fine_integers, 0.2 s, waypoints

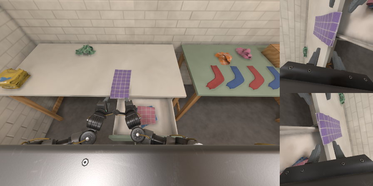R 479 99 850, 84 29 -46, 49 -1 87, 40. L 471 232 867, 87 -2 -49, -49 1 -87, 40. Base. Head 0 57. Camera 120 0 1526, 54 0 -84, 0 -100 0
47870,9861,85041,14983,17605,12022,3984,47065,23241,86670,-15606,15960,-9415,3986,0,0,0,18,9988

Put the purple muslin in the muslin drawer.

48195,9905,83749,14772,17378,12017,4483,47747,23214,84551,-15412,15946,-9575,4470,-3,0,1,24,9988
